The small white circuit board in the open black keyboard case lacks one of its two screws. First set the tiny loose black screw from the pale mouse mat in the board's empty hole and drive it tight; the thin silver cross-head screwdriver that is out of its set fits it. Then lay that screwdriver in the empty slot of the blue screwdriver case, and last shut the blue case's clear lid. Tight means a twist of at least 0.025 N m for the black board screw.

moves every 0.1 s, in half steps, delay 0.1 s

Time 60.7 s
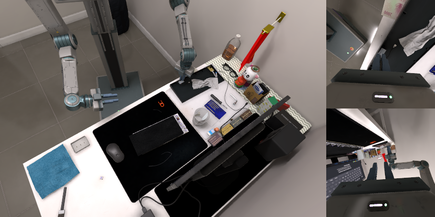C562 R448706373590528533471484594020e375675442 L542730427500600500593500463005e529653514

L500498500500360500500
L500498500500360500500
L499498502500360500500
L499498502500360500500
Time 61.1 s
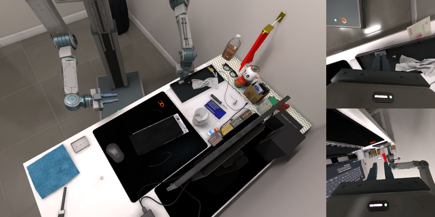C562 R448706373590528533471484594020e375675442 L542730427500600500592500539005e529653513

L499496502500360500500
L498496503500360500500
L498496503500360500500
L498498503500360500500
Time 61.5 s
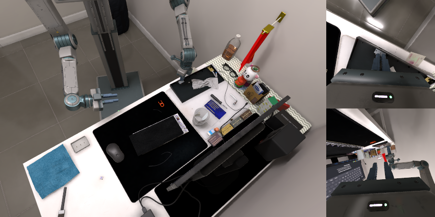C562 R448706374590528533471484594020e375675442 L542730427500600500537500593005e529653514

L499498502500360500500
L499498502500360500500
L499496502498360499500
L498496503498360499500
